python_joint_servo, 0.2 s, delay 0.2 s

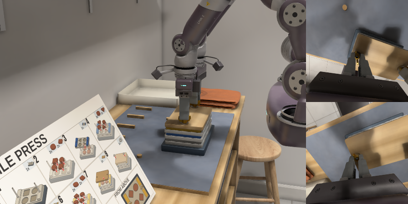R joints -18 12 29 102 0 36 27, 398 -82 133, 0 0 -100, 16 99 0, 14. L joints -18 12 30 102 -1 36 -153, 398 82 134, 0 0 -100, 15 -99 0, 14. Torso joints 681. Base. Camera 151 1191 548, 29 -91 -31, -95 -30 -1
right.servo_j([-0.308, 0.214, 0.512, 1.783, -0.002, 0.634, 0.475])
right.gripper.move(0.014)
left.servo_j([-0.312, 0.207, 0.518, 1.779, -0.009, 0.635, -2.677])
left.gripper.move(0.014)
torso.move(0.681)
base.move(0.000, 0.000, 0.000)

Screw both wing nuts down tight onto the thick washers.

right.servo_j([-0.305, 0.213, 0.511, 1.784, 0.008, 0.633, 0.988])
right.gripper.move(0.053)
left.servo_j([-0.308, 0.214, 0.514, 1.772, 0.004, 0.650, -2.784])
left.gripper.move(0.053)
